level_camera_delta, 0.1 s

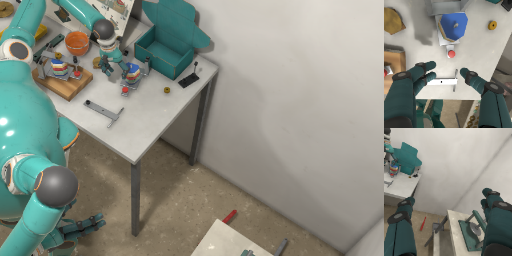R -173 1282 575, 73 9 67, 61 -52 -60, 126, tips 0 -75 146, 12 74 147, -12 74 147. L -150 1499 1252, 16 99 -1, 89 -15 -44, 46, tips 0 32 146, 12 -31 147, -12 -31 147. Base. Camera 1629, 8 83 56, 100 -10 0

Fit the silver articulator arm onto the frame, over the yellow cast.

R500500500 L494495487509527497501t500500500i500500500m500500500 B500500500
